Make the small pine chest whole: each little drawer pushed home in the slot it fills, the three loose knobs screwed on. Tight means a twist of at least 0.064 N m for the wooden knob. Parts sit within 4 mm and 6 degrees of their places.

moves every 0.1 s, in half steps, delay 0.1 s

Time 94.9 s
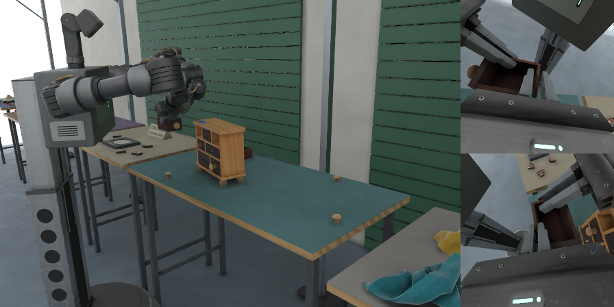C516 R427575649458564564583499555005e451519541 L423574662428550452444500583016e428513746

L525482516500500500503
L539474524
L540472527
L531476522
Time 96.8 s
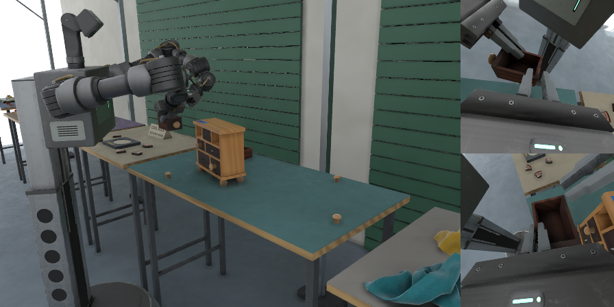C516 R427574650462564567586499551005e450519541 L435567668431552449440499580019e427506745

R516472537500558500500 L602476504515444489500
R520476533500562500500e496458530 L612484509515440489500
R526484528500566500500e495450542 L620498512515436489500
R531492520500568500500e494444556 L620516512513434489500
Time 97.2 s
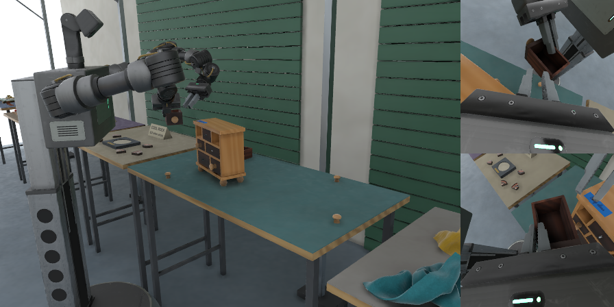C516 R430569657489564576599499515005e450514544 L453563669456561434416498554019e423507750

R538500508500566500500e490440565 L608534507509434491500
R542506499500566500500e483428577 L596546498504432494500
R547518485500566500500e474424587 L575546485502430496500
R554530467500568500500 L560538472498430498500
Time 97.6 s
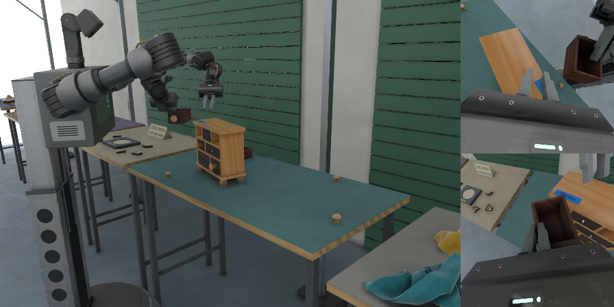C516 R437568660524564573595500470005e448502557 L476568670492568427401500511019e423514754

R560544446498568500500 L538522466494440498500
R565556428498566500500 L522512467492452497500
R565568418498562500500 L510518475492468497500
R563572418500554500500 L505528484496482500500
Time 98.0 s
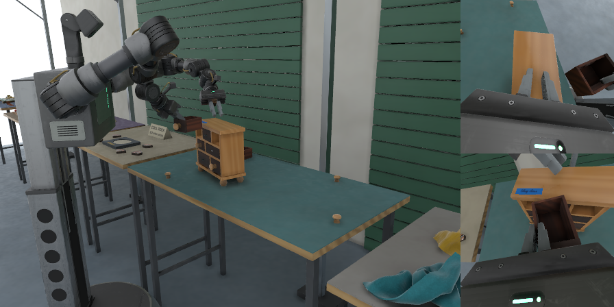C516 R449576650553564555572500430005e442490575 L485574664523566428405501469019e422522757

R554558437500542500500 L502534494498492500500
R543542461498528500500 L500530498
R535524484498516500500 L498526500
R530510500e509512491 L498520500
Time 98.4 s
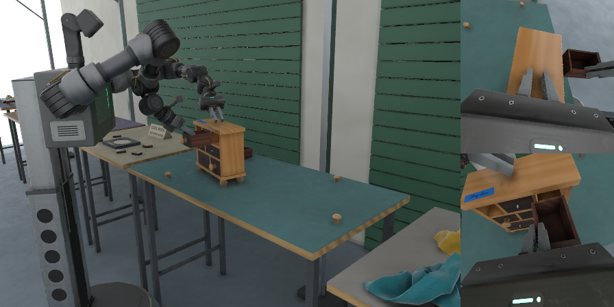C516 R460589638568564536547500412005e442495587 L486580662530564429408500461019e422527758

R520502505 L498516500
hold
hold
hold
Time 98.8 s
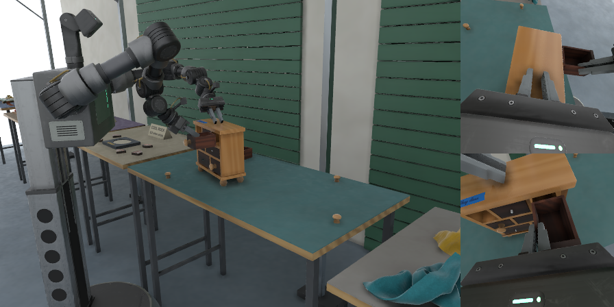C516 R463589638568564535546500411005e443495586 L485580662530563428408501461019e422528758

hold
hold
hold
R504500500
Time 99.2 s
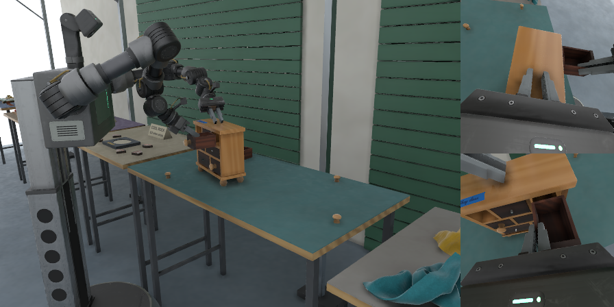C516 R463589638568564535546500411005e443495586 L485580662530563428408501461019e422528758

hold
hold
hold
R510502505
R517504511500500502500
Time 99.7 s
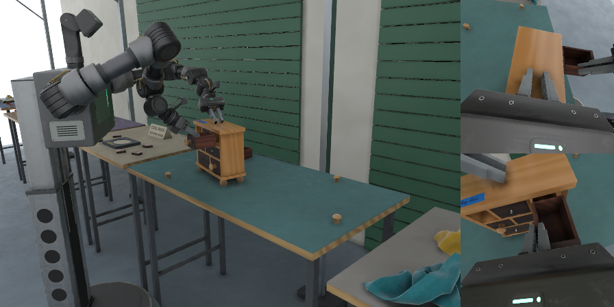C516 R464589638568564535546500411005e443495585 L485580662530563428408501461019e422528758

R523504513
R525502514
R525500512
R523500512
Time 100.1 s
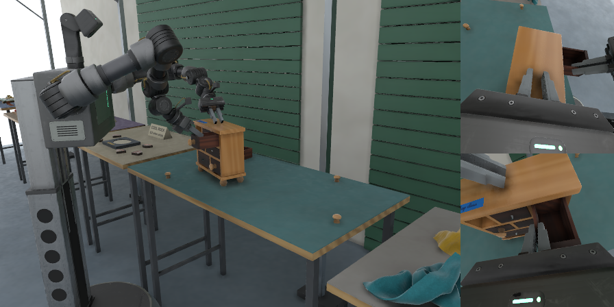C516 R468590641568565535546500411005e445498582 L485580662530563428408501461019e422528758

R520502507
R514502505
hold
hold
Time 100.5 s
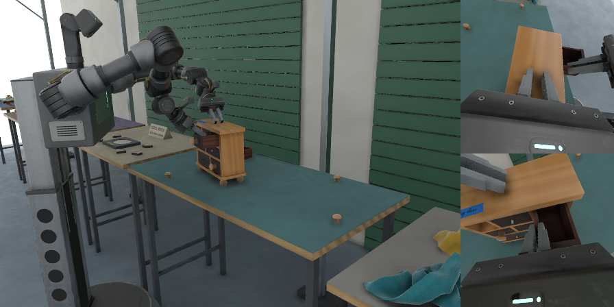C516 R470590642568565535546500411005e446499581 L485580662530563428408501461019e422528758

hold
R514502507
R525502512
R533502516 L502516500
R531502516500500500513
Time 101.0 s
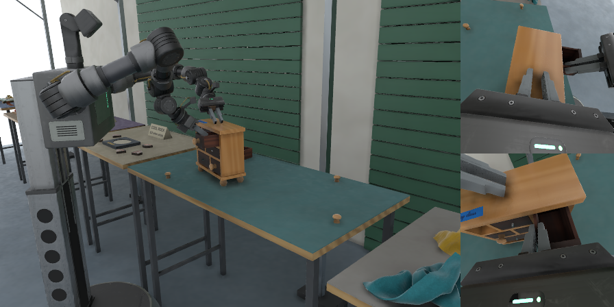C516 R473590644568565535546500411005e447500579 L485580662530563428408501461019e422528758

R523502512
R512502505
hold
R500498498
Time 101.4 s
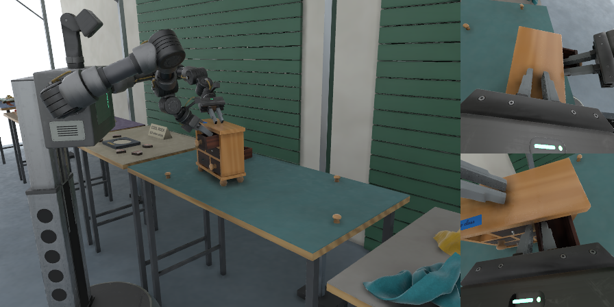C516 R476590645568565535546500411018e447501579 L486580662530563428408501461019e422528758

R492490495
R483480491
R467464484
R457456475500500500513e470440502
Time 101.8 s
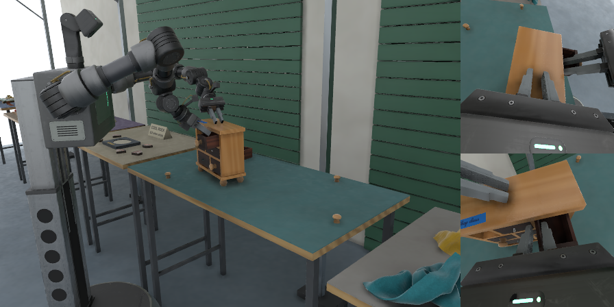C516 R473587644568565535546500411018e446499579 L486580662530563428408501461019e422528758

R456466463
R463486452500500500525
R473506446
R481524447
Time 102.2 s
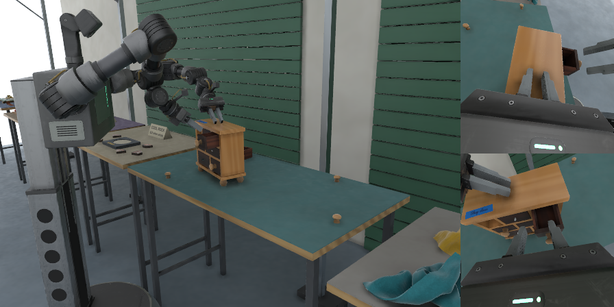C516 R464581636568564535546500411044e441490578 L485580662530563428408501461019e422528758

R492548465
R501564486
R514564503
R523550512
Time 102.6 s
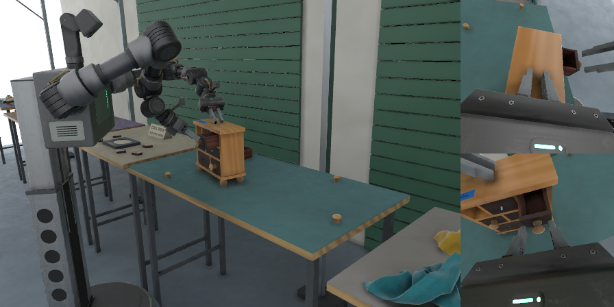C516 R463590630568565535546500411044e445495578 L485580662530563428408501461019e422528758

R535530516e519540479
R543512519
R550504525
R556502530
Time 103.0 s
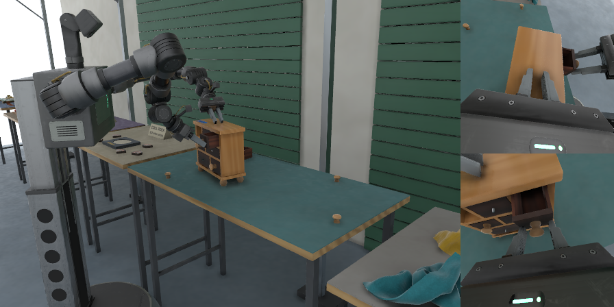C516 R469596633568565535546500411044e449504575 L485580662530563428408501461019e422528758

R554504527
R549504525
R539502520
R531500516
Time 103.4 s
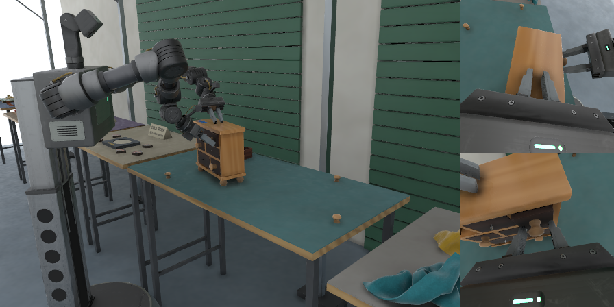C516 R478597638568565535546500411044e451509570 L485580662530563428408501461019e422528758

R519500509
hold
hold
hold
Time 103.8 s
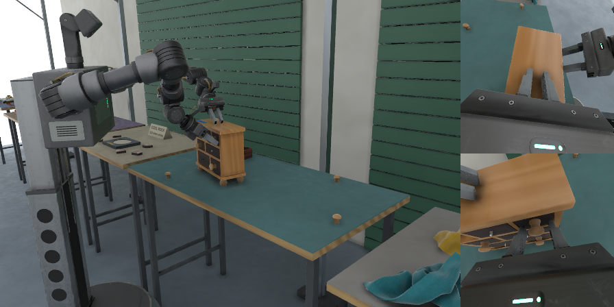C516 R480597639567565535546500411044e451510569 L485580662530563428408501461019e422528758

R494496498 L502502502
R477490488 L502486502
R453480479498496500500e487462509 L504462502502500502500
R435468478496492504500e482448505 L502444504502496504500
R432454496491480511500e479442479 L507452514501486508500
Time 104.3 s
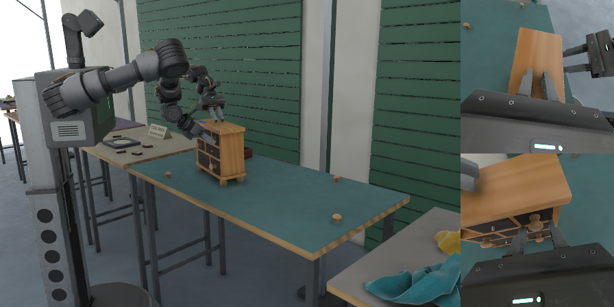C516 R476595637567565535547500412044e450507569 L486577663530564429408500461019e422525758

R439444520485464519500e477446454 L518474527501474516500
R457438549480450525500 L535494546502458526500
R474436568480442527491 L546506561504446534500e501474492
R493436578486436525500 L550516569506440536500e507474484
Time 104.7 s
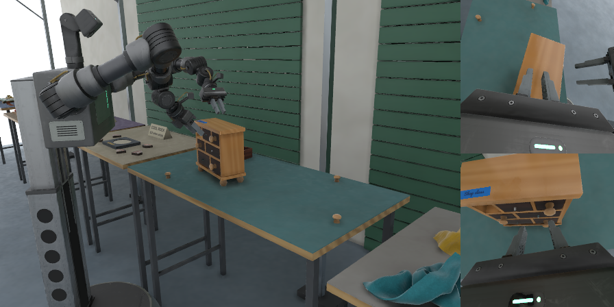C516 R464584640551575542565498424044e446496563 L489571668534568435417490446019e421520757

R505440578492432524482 L547526573508438535503e513482479
R517448573501430520500 L545536573510436533500e520486471
R528458562509430517491 L543546573510436531505e524492467
R537468548515430513500 L541558575512434529500e526498466
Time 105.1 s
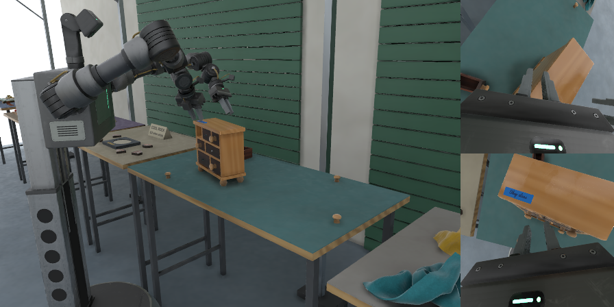C516 R464573655517584551591506460026e446496560 L499575683540580455451477416019e424516754

R544478537521430509500 L537566577512434525500
R546492527526430504500 L533572574513432521500
R549504517530430498500 L527578572515432517500
R551516513533434492500 L524584572515432515500
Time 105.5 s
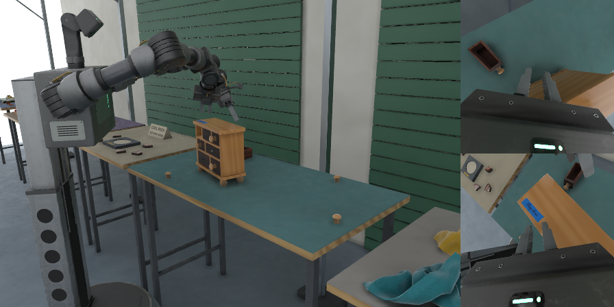C516 R472568663483577561598515509020e449504565 L507588698539590480498479402024e429518747

R552526507533442490500 L518590569515432511500
R542538505525458490500 L510594563517430509500
R528542504516474493500 L504596556518432507500
R512540503508488497500 L499592544518444505500
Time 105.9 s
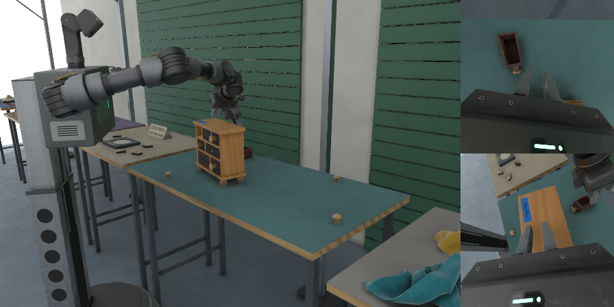C516 R482573665461566565587504549020e452516576 L510605712534594507545490411024e436526737

R502536500502496498500 L496584534516456503500
R498530498 L499564522510476501500
R498522500 L505542514504490498500
R500518500 L503522508
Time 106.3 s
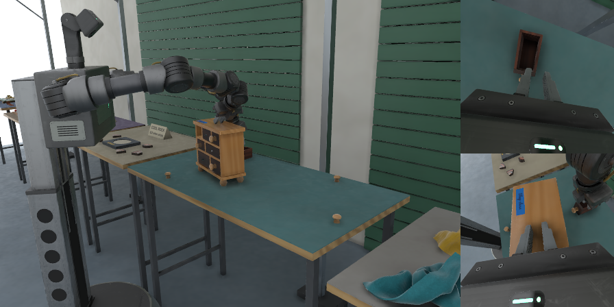C516 R484580665458564565584500554020e453522579 L511622719526593526571500430024e442537727

L502510502
R502518500
hold
hold
